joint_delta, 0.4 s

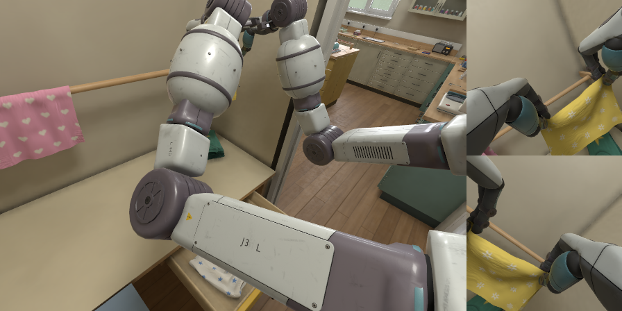R joints 57 15 -2 104 8 -96 3, 800 -308 1289, 31 -10 -95, 95 -5 32, 0, tips 20 48 153, 31 63 155, 7 63 155. L joints 73 8 -43 94 21 -87 42, 801 -115 1291, 29 -14 -95, -94 15 -31, 0, tips 16 -52 151, 29 -65 155, 6 -69 156. Torso joints 563. Base. Camera 225 414 1526, 46 -64 -61, -75 -65 12

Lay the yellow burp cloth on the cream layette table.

R453490501561504480510500t506537482i497472487m500487493 L477549474572513482534500t510467484i499525488m500514493
